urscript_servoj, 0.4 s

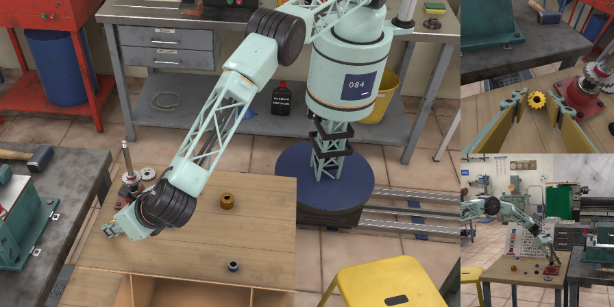R joints 44 79 43 -48 69 -65, 625 -907 31, -50 -48 -72, -69 72 0, 44. Torso joints 179. Base. Camera 1429 -724 994, -73 13 -68, 17 99 0
servoj([0.7724, 1.3768, 0.7570, -0.8382, 1.2001, -1.1397])
rq_move(191)
set_torso([0.179])
set_base([0.000, 0.000, 0.0000])

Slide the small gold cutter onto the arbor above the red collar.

servoj([0.7734, 1.3584, 0.7676, -0.8364, 1.2045, -1.1465])
rq_move(206)
set_base([0.000, 0.000, -0.0001])
